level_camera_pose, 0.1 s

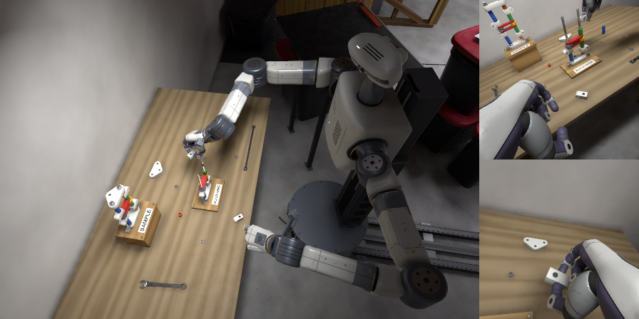R -234 1022 714, -23 94 -24, -82 -5 57, 6, tips 18 31 107, 18 60 108, 7 44 63, -10 41 57, -22 42 51. L 30 1018 375, 9 94 34, 94 3 -35, 16, tips 18 -26 107, 17 -68 108, 6 -44 74, -10 -40 66, -21 -39 59. Base. Camera 1157, -3 83 56, 100 4 0
R442756429477594476418495557006t500500500i500500500m500500500r500500500l500500500 L507754344509594534594503465016t500500500i500500500m500500500r500500500l500500500 B500500500

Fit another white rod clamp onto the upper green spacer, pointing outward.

R446746422481594473410495544000t500507496i501491495r499501499l500500499 L508755344509594533594503465015i501500500m500500499
